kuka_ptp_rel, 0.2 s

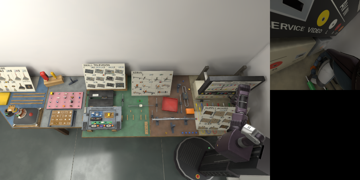R joints -51 107 -53 104 12 -35 -142, 52 -595 777, 12 -8 -99, -53 -85 0, 4, tips 15 26 90, 16 48 92, 6 37 57, -8 34 51, -18 33 46. Torso joints 665. Base. Camera 596 546 2472, 22 -38 -90, -85 -52 1

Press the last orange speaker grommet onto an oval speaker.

PTP_REL {A1 4.89, A2 5.49, A3 -7.97, A4 5.16, A5 -4.93, A6 1.02, A7 6.27}
GRIP(0.0)
